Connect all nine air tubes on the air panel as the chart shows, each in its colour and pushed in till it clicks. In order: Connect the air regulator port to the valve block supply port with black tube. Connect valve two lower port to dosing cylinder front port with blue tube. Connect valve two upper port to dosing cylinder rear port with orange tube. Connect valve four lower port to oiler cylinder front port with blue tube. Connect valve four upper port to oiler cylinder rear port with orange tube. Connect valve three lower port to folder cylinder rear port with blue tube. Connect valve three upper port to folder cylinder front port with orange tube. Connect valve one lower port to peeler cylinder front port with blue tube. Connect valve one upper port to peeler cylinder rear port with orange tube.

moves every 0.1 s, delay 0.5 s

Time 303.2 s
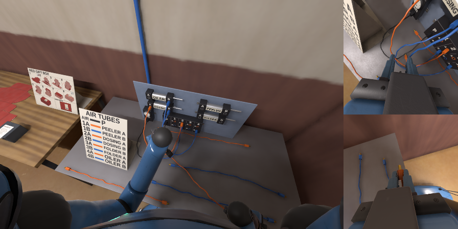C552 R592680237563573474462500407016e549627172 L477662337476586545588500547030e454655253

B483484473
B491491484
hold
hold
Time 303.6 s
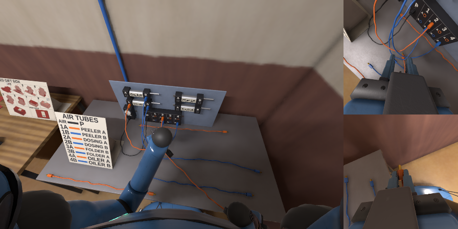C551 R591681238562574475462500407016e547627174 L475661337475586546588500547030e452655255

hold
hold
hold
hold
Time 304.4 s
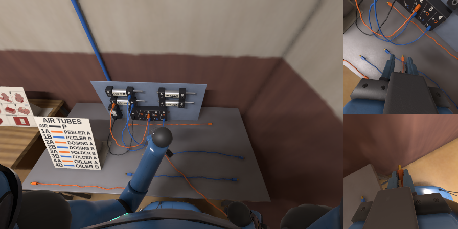C552 R592680237563574474462500407016e549627173 L476662337476586545588500547030e454655254

L503505496501494499500
L505512492501489498500
L506521490500486498500
L506529490498485498500
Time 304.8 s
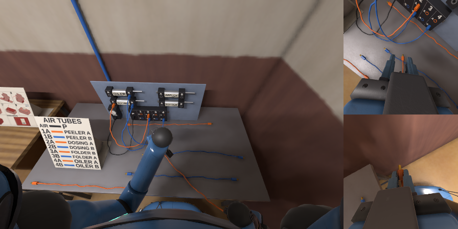C551 R591681238562574475462500407016e548627174 L476662337475586546588500547030e452655255

L505537491497486499500
L504542492497487499500
L504545493498490499500
L503546494499492499500
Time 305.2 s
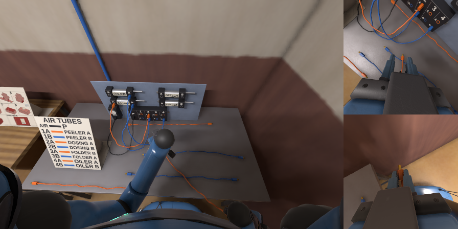C551 R591680238563574475462500407016e548627174 L477663336474586545585499552030e453655254

L502544495499494499500
L501540497499496499500
L501531498500497499500
L501520499
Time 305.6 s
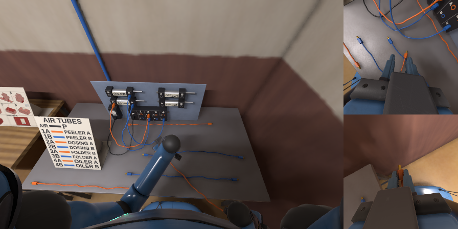C551 R591680238563574475462500407016e548627174 L479680332466588534570500572030e452655252

L501510499
L500503499500500500500
L500500500
hold
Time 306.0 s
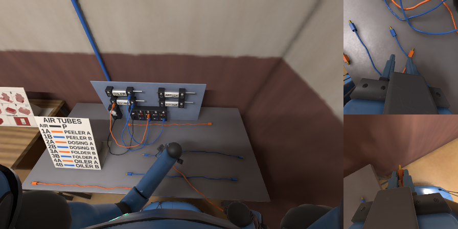C551 R591680238563574475462500407016e548627174 L480698330463588529563500578030e451655251

hold
L500499500
L501501505501502501500
L502506514504507505500
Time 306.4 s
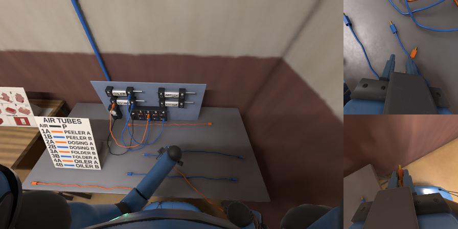C551 R591680238563574475462500407016e548627174 L480706329463588529561500579030e451655251

L504509521507511507496
L505511524508513508500
L504512522507512507495
L502512517506509505500
